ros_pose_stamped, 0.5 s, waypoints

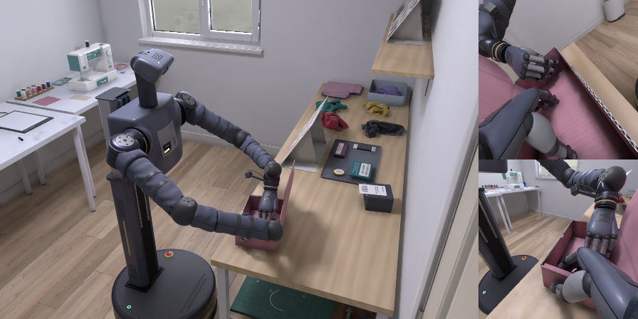R 483 -117 43, -57 -6 -82, -19 98 6, 6, tips 15 38 124, 21 59 125, 4 58 124, -12 59 121, -27 56 109. L 518 38 15, 1 -2 -100, -12 99 -2, 91, tips 15 8 124, 21 -97 126, 4 -99 124, -13 -99 122, -28 -99 105. Base. Camera 906 -1247 1085, -31 81 -50, 93 36 -1
right_pose: {position: {x: 0.4826, y: -0.1173, z: 0.0430}, orientation: {x: 0.100, y: -0.948, z: -0.002, w: 0.301}}
right_gripper: {position: 0.0058}
right_thumb: {thumb_x: 0.0146, thumb_y: 0.0377, thumb_z: 0.1241}
right_index: {index_x: 0.0210, index_y: 0.0592, index_z: 0.1248}
right_middle: {middle_x: 0.0038, middle_y: 0.0578, middle_z: 0.1243}
right_ring: {ring_x: -0.0125, ring_y: 0.0585, ring_z: 0.1215}
right_little: {little_x: -0.0274, little_y: 0.0560, little_z: 0.1093}
left_pose: {position: {x: 0.5181, y: 0.0384, z: 0.0152}, orientation: {x: -0.058, y: 0.998, z: -0.008, w: 0.007}}
left_gripper: {position: 0.0914}
left_thumb: {thumb_x: 0.0153, thumb_y: 0.0081, thumb_z: 0.1239}
left_index: {index_x: 0.0212, index_y: -0.0972, index_z: 0.1256}
left_middle: {middle_x: 0.0040, middle_y: -0.0993, middle_z: 0.1241}
left_ring: {ring_x: -0.0125, ring_y: -0.0994, ring_z: 0.1219}
left_little: {little_x: -0.0280, little_y: -0.0991, little_z: 0.1051}
base: {forward: 0.0000, left: 0.0000, turn_left: 0.000}

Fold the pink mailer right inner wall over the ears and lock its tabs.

right_pose: {position: {x: 0.4826, y: -0.1173, z: 0.0170}, orientation: {x: 0.101, y: -0.947, z: 0.000, w: 0.304}}
right_gripper: {position: 0.0000}
right_thumb: {thumb_x: 0.0157, thumb_y: 0.0453, thumb_z: 0.1219}
right_index: {index_x: 0.0209, index_y: 0.0558, index_z: 0.1236}
right_middle: {middle_x: 0.0039, middle_y: 0.0565, middle_z: 0.1238}
right_ring: {ring_x: -0.0124, ring_y: 0.0568, ring_z: 0.1215}
right_little: {little_x: -0.0269, little_y: 0.0566, little_z: 0.1084}
left_pose: {position: {x: 0.5161, y: 0.0434, z: -0.0048}, orientation: {x: -0.058, y: 0.998, z: 0.000, w: 0.000}}
left_gripper: {position: 0.0879}
left_thumb: {thumb_x: 0.0152, thumb_y: 0.0048, thumb_z: 0.1241}
left_index: {index_x: 0.0210, index_y: -0.0983, index_z: 0.1254}
left_middle: {middle_x: 0.0038, middle_y: -0.0984, middle_z: 0.1252}
left_ring: {ring_x: -0.0125, ring_y: -0.0996, ring_z: 0.1219}
left_little: {little_x: -0.0283, little_y: -0.0999, little_z: 0.1051}
base: {forward: 0.0000, left: 0.0000, turn_left: 0.001}
